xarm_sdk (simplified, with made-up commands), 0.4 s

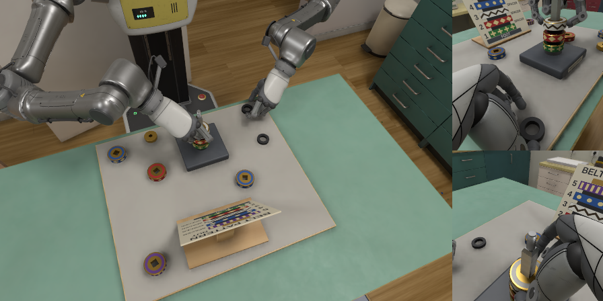R 621 1 924, -18 46 -87, 92 39 1, 31, tips 14 18 124, 16 82 124, 7 48 68, -11 45 60. L 532 181 849, -24 -44 -87, -87 49 0, 31, tips 14 -18 123, 16 -83 124, 7 -47 80, -11 -43 71. Base. Camera 1077 -111 1561, -49 20 -84, 34 94 3
right.set_servo_cartesian([620.8, 0.5, 923.8, 179.3, -29.8, 113.2])
right.set_gripper_position(254)
right.move_thumb(14.1, 18.0, 124.2)
right.move_index(16.5, 81.9, 123.9)
right.move_middle(6.9, 48.3, 67.7)
right.move_ring(-11.1, 45.3, 60.2)
left.set_servo_cartesian([532.3, 180.8, 848.5, -179.7, -30.0, -119.6])
left.set_gripper_position(252)
left.move_thumb(14.3, -17.8, 122.7)
left.move_index(16.4, -82.5, 123.8)
left.move_middle(6.9, -47.0, 80.3)
left.move_ring(-10.6, -43.3, 71.2)
base.move(0.0, 0.0, 0.0)

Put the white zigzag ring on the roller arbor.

right.set_servo_cartesian([622.3, -2.9, 932.8, 179.3, -29.8, 113.2])
right.set_gripper_position(331)
right.move_thumb(11.9, 10.2, 131.1)
right.move_index(16.5, 91.2, 130.8)
right.move_middle(6.9, 47.3, 71.7)
right.move_ring(-11.1, 44.3, 63.2)
left.set_servo_cartesian([529.7, 176.3, 839.2, -179.8, -30.0, -119.5])
left.set_gripper_position(192)
left.move_thumb(14.4, -21.7, 122.3)
left.move_index(17.1, -74.1, 123.6)
left.move_middle(6.9, -47.0, 79.7)
left.move_ring(-10.6, -43.3, 71.3)
